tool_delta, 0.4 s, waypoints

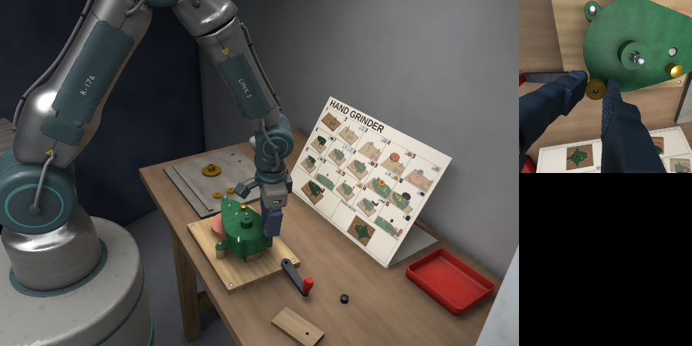R 26 648 806, -2 99 14, -20 -14 97, 23. Base. Camera 759, 0 54 84, 100 -1 0

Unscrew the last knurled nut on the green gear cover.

R510494499500517385487 B500500500
